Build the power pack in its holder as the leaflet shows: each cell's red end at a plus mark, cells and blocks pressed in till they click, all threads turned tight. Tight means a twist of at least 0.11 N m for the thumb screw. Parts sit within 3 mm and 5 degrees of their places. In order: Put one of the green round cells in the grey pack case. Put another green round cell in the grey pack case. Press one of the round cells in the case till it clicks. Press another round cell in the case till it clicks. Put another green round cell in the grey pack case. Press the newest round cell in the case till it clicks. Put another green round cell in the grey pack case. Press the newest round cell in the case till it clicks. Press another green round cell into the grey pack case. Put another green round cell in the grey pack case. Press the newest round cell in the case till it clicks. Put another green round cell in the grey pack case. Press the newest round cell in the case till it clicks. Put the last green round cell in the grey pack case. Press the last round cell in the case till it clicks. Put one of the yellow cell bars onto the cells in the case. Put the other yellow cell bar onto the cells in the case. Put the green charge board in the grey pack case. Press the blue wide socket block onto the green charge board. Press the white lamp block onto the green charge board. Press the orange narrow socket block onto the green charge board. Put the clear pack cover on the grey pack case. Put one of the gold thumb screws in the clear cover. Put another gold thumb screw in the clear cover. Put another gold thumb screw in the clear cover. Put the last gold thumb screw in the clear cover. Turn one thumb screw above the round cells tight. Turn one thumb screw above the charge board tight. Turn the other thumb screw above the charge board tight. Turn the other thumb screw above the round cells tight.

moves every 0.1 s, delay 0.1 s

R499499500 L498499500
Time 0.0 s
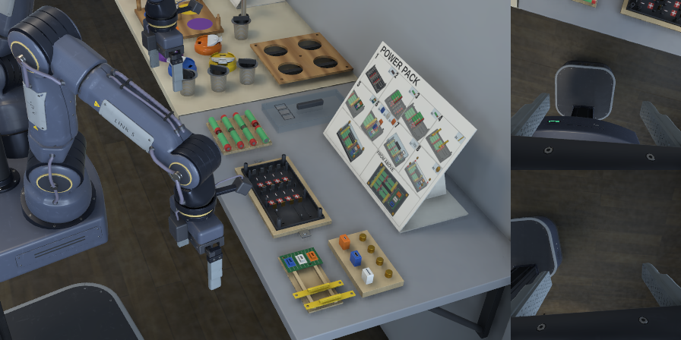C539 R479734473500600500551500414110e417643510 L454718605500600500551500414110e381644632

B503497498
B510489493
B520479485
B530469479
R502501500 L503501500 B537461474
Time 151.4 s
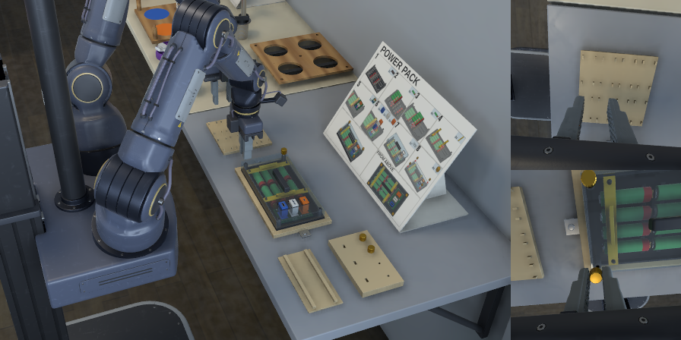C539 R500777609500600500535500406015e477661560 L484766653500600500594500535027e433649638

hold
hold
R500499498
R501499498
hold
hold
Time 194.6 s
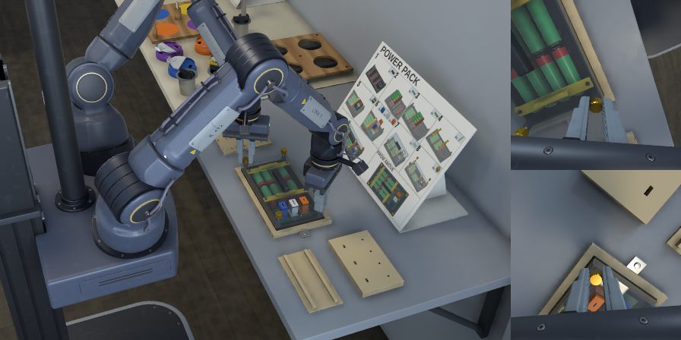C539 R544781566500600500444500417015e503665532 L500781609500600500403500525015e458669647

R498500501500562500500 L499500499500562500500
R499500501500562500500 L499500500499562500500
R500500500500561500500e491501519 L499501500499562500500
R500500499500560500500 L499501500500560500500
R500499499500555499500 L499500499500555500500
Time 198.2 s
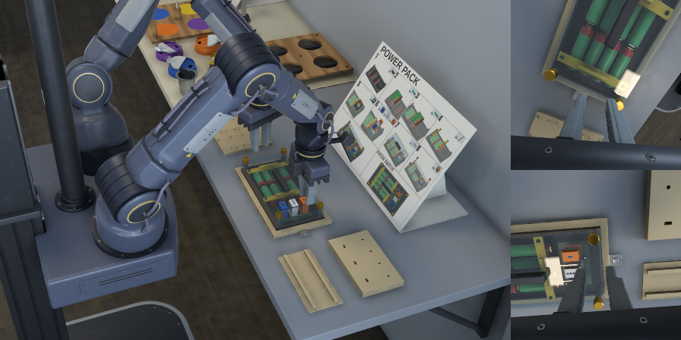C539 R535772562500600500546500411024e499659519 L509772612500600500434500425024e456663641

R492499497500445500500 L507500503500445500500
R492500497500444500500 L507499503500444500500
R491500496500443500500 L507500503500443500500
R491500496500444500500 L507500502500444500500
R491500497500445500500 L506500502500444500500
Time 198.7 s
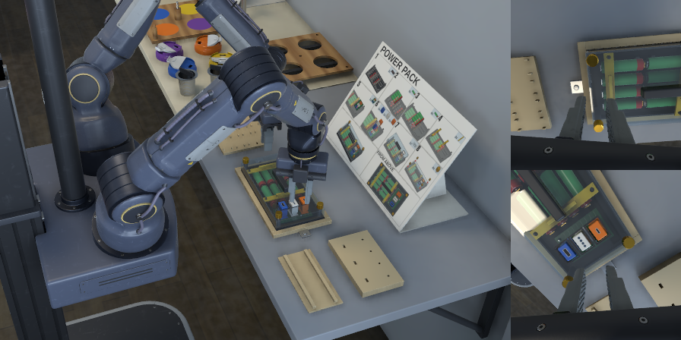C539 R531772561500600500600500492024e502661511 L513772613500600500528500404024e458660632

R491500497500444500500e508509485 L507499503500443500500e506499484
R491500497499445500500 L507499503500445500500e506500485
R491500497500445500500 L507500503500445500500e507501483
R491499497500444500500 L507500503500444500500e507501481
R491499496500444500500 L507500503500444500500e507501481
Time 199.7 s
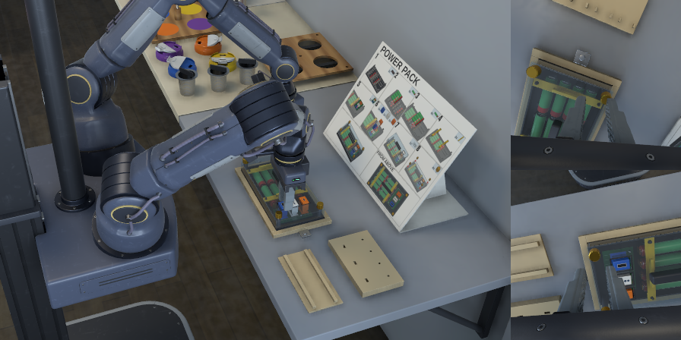C539 R522773558500600500463500593024e506668497 L522773616500600500573500568024e464660612

R492499497500449500500 L506500503500448500500
R493499497500459500500 L505500503500458500500
R495500499500472500500 L503500502500472500500
R497500500500486500500 L501499501500487500500
L499499500500496500500
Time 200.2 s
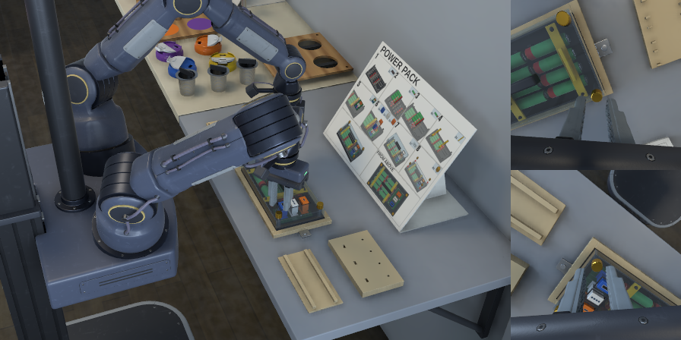C539 R519773557500600500411500545024e508671492 L525773618500600500509500600024e467663603

L499499500
hold
R499500500 L499500501
R499506500 L499507501
R498513501 L499514500
R498518501 L499517500
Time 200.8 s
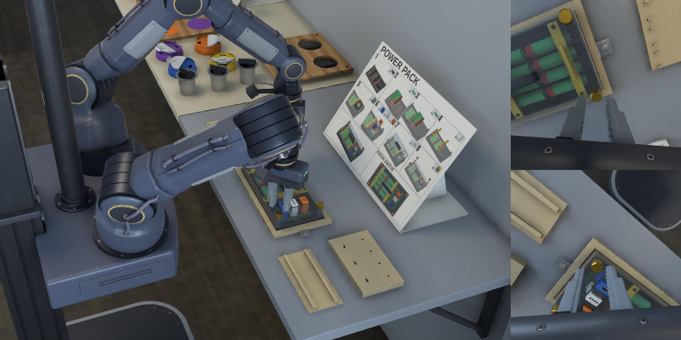C539 R519774556500600500410500544024e509672492 L525774618500600500508500600024e468663602

R499516501 L498516501
R499510500 L498510501
hold
hold
hold
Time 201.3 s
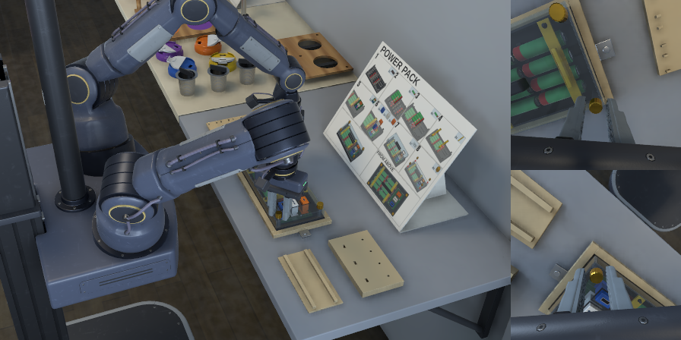C539 R519780557500600500410500544024e512675494 L524780618500600500508500600024e471666603

R499499500500500500485 L499499500500500500485
hold
hold
hold
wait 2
R499499500500504500500 L499500500500504499500
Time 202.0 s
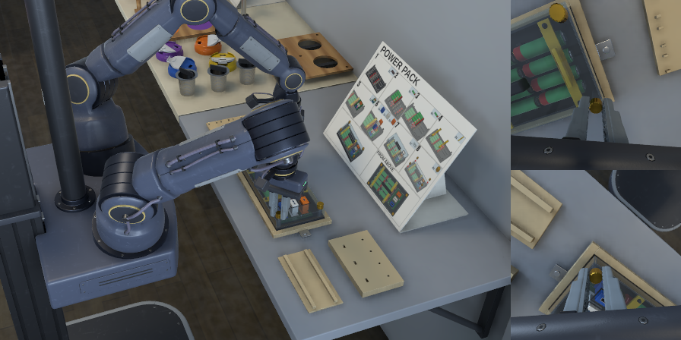C539 R519780557500600500410500544015e512675494 L524780618500600500508500600015e471666603

R499500500500524500500e500499502 L499500500500524499500
R499500501500547500500 L499500500500547500500
R499500501500559500500 L499501500500559500500
R499500500500563500500 L499501500500563500500
R499500500500562500500 L499501500500562500500
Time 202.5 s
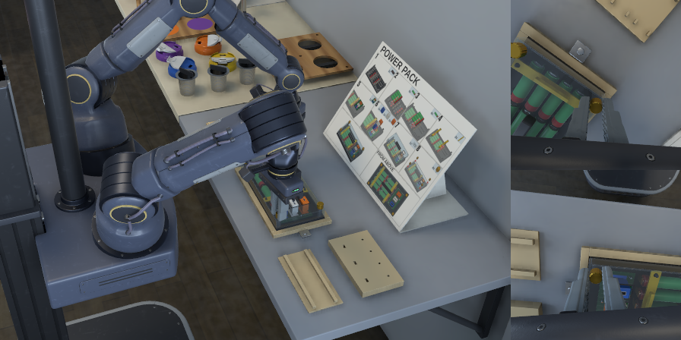C539 R519780557500600500457500590015e510672497 L524780618500600500568500573015e470666609

R499500500500562500500 L499501500500562500500
R499500500500563500500 L499501500500563500500
R499500500499563500500e494491513 L499501500500563500500
R499500500499562500500 L499501500500562500500
R499500500500562500500 L499501500500562501500
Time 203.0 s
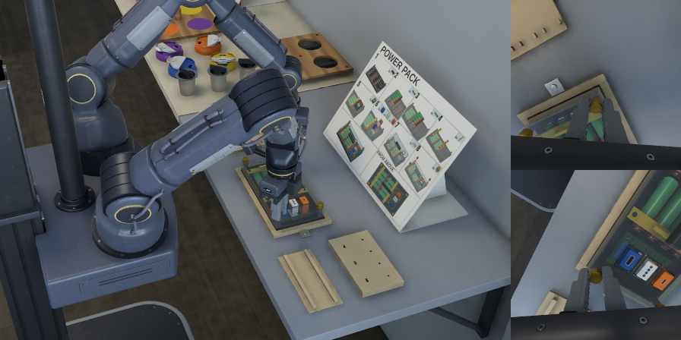C539 R519780557500600500563500578015e506666503 L524780618500600500595500470015e469666621

R499500500500562500500 L499501500500561501500
R499500500499562500500 L499501500500562500500
R499500500499562500500 L499501500499562500500
R498500500500562500500 L499501500500562500500
R498500500500562500500 L499501500500562500500
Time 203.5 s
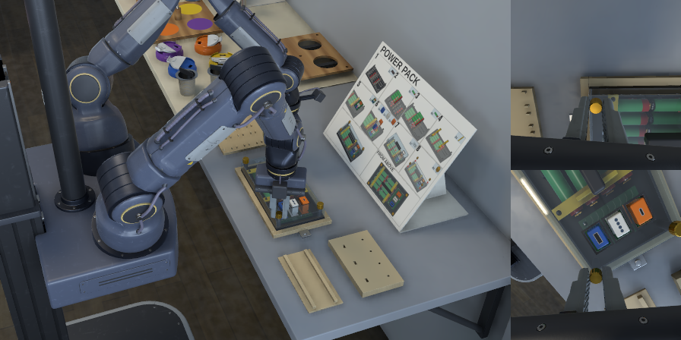C539 R519780557500600500597500478015e502661511 L524780618500600500515500401015e468669632

R498500500500562500500e492494515 L499501500500562500500
R499500500500563500500 L499501500500563500500
R499500500500562500500 L499501500500562500500
R498500500500562500500 L499501500500563500500e499515520
R498500500500562500500 L499501500500562500500
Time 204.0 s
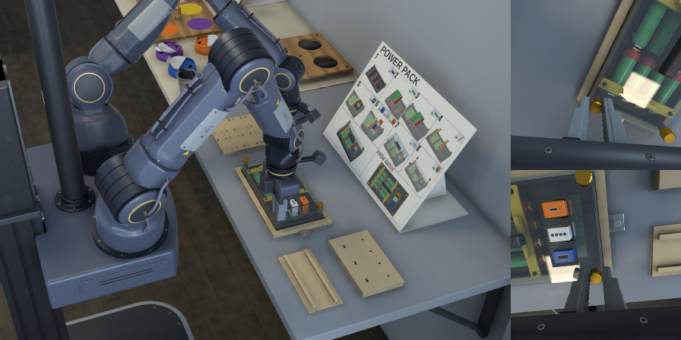C539 R519780557500600500522500402015e497657519 L525780618500600500417500444015e467674642

R498500500500561500500 L499501500500561500500
R498500500500562500500 L499501500500562500500
R498500500500563500500 L499501500500563500500
R498501500500562500500 L499501500500562500500
R499501500500562500500 L499501500500562500500
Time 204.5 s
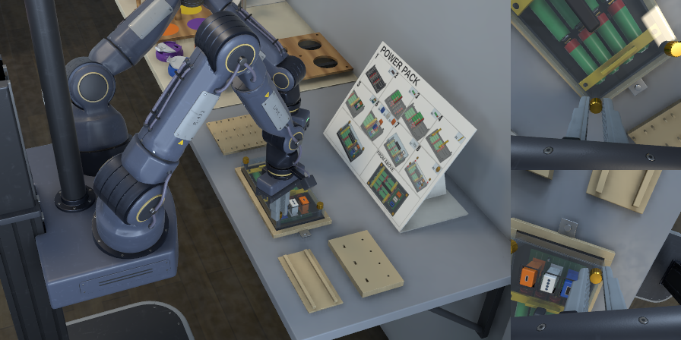C539 R519780557500600500422500438015e490654530 L525780618500600500413500550015e466680650

R499500500500563500500 L499501500500563500500e500516514
R499500500500563500500e490501520 L499501500500563500500
R499500500500561500500 L499500500500562500500
R499500500500554500500 L499500500500554500500
R499500500500545500500 L499500500500546500500
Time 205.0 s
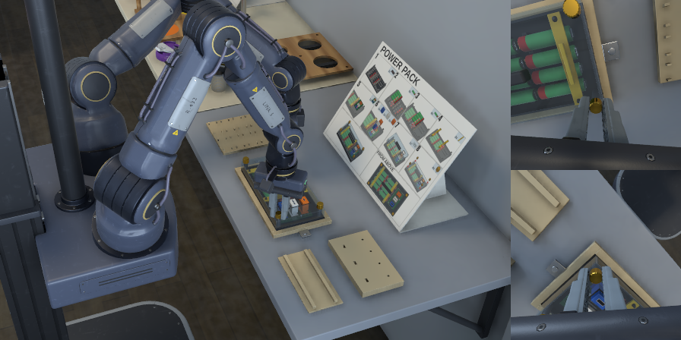C539 R519780557500600500409500542015e484653540 L525780618500600500505500600015e466687656

R499499500500532500500 L499499500500533500500
R499499500500521500500 L499499500500522500500e499512508
R499499500500511500500 L499499500500510500500
hold
hold
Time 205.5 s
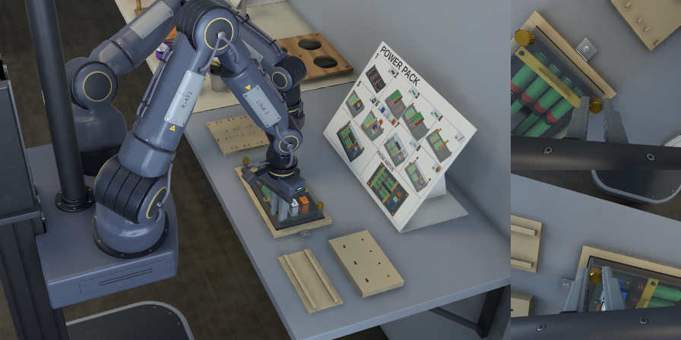C539 R519780557500600500436500577015e481654546 L525780618500600500547500588015e465692659

R499499500500499500510 L499499500500500500510
R499499500500499500509 L499499500500500500509
hold
hold
hold
hold
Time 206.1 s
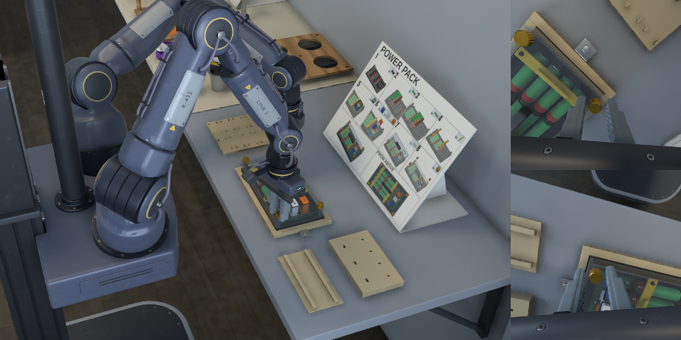C539 R519780557500600500435500576024e481654546 L524780618500600500547500588024e465692660

R499500499500496500500 L499500499500496500500
R499500499500476500500 L499500499500475500500
R499500499500453500500 L499499499500453500500e502493494
R500499499500440500500 L499499499500441500500
R500499499500438500500 L499499499500438500500
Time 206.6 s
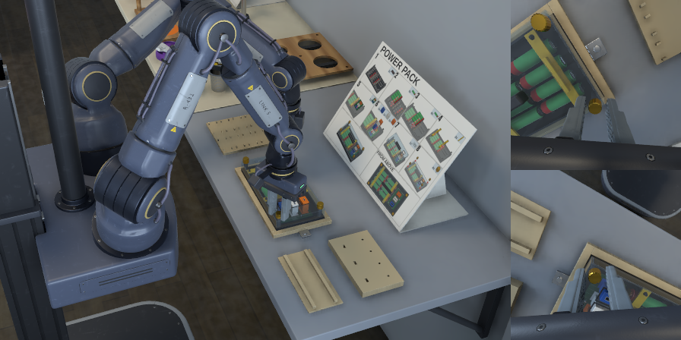C539 R519781557500600500414500551024e483654543 L524781618500600500515500599024e465690658

R499499499500438500500 L499499499500437500500e502489491
R499500499501439500500 L499499499500438500500
R499500500501438500500 L499499500501438500500
R499500500500438500500 L500499500501438500500
R499499500500438500500 L499499499500438500500
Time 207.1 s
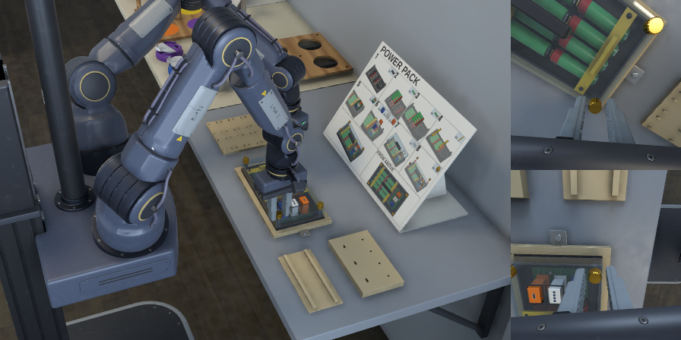C539 R519781557500600500417500445024e489654532 L524780618500600500418500557024e466683653

R500499499500439500500 L499499500500438500500e501491489
R500499499500439500500 L499500499500438500500
R499499500500439500500 L499500500500438500500
R499499500500438500500 L500499500500438500500
R499500500500439500500 L499499500500439500500
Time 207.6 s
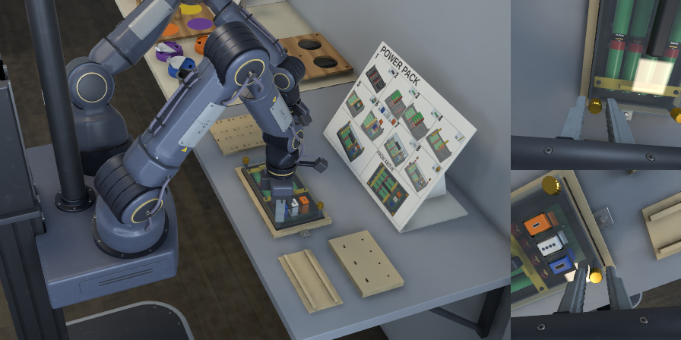C539 R519780557500600500514500401024e495656522 L524781618500600500413500450024e466677646

R499500499500439500500 L499499499500438500500
R499500499500437500500 L499499499500437500500e502491485
R499499500500438500500 L499499500500439500500
R499500500500439500500 L499499500500439500500
R499500500500439500500 L499499500500438500500
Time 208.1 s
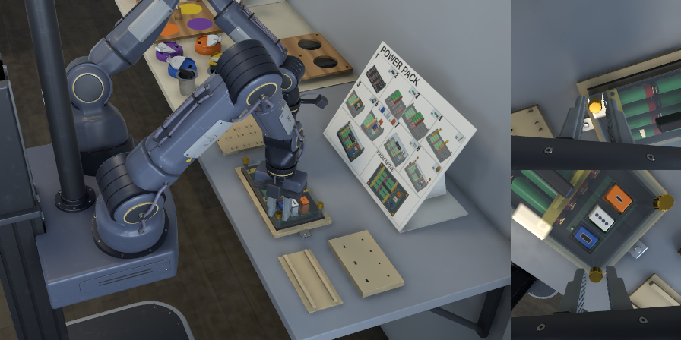C539 R519780557500600500598500480024e501660511 L524781618500600500517500401024e467671635

R499500500500439500500 L499499500500439500500
R499499500500439500500e511512484 L499499500500439500500
R499499500500437500500 L499499500500437500500
R499499500500437500500 L499500499500438500500
R499500500500438500500 L499500499500438500500
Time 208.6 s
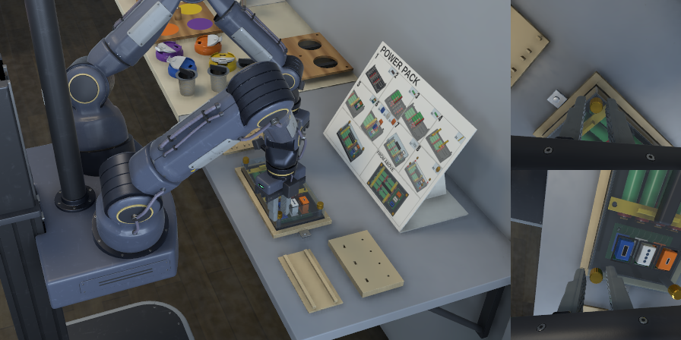C539 R519780557500600500570500571024e505665505 L524780618500600500592500461024e468667627

R499500500500438500500 L499500500500438500500e503498480
R499499500500437500500 L499499500500437500500
R499499500500437500500 L499499500500437500500
R499499500500438500500 L499499500501438500500
R499500500501438500500 L499500500501438500500
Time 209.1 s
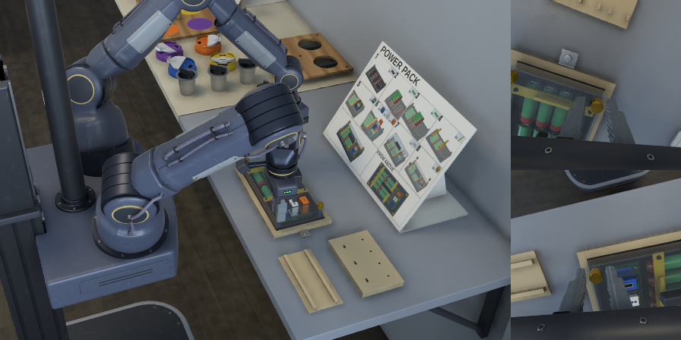C539 R519780557500600499466500594024e509671498 L524780618500600499575500566024e469666615

R499500500501443500485e508514488 L499499500500443500485
R499500500500463500500 L499499500500463500500e503502480
R499499500
hold
R499499500500500500500
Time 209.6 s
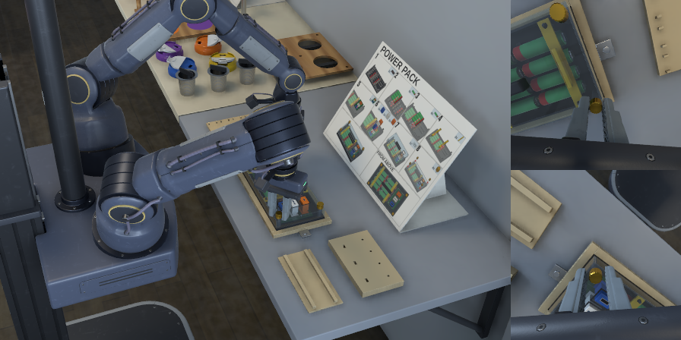C539 R519781557500600500410500544015e512676494 L524780618500600500507500600015e470666604

hold
R499499500500504500500 L499500500500504500500
R499499500500525500500 L499500500500525500500
R499499500500548500500 L499500500500548500500
R499499500500559500500 L499500500500559500500
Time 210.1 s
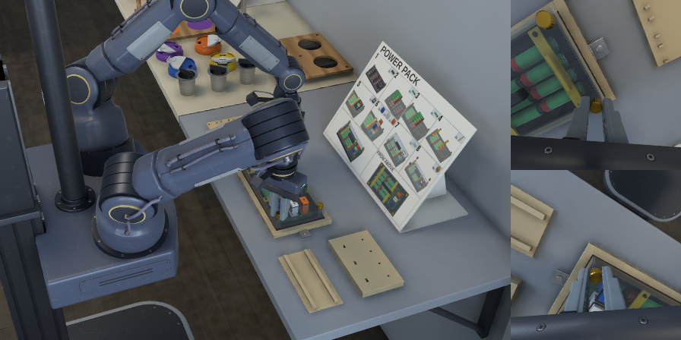C539 R519781557500600500422500563015e511675495 L524780618500600500530500595015e470666606

R499499500500562500500 L499500500499563500500
R499499500500563500500e494490511 L499500500499562500500
R499499500500563500500 L499500500499562500500
R499499500499562500500 L499500500500561500500
R499499500499562500500 L499500500500562500500
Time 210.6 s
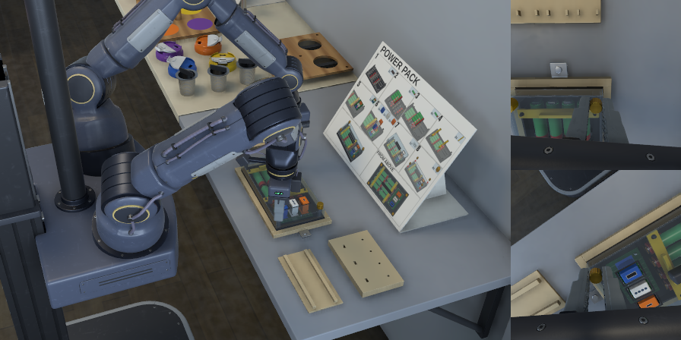C539 R519781557500600500523500597015e508668500 L525781618500600500599500514015e469666617

R499499500500561500500 L499500500499561500500
R499499500500563500500 L499500500499563500500
R499499500500561500500 L499500500500561500500
R499499500499561500500 L499500500500562500500e498509524
R499499500499562500500 L498500500500562500500
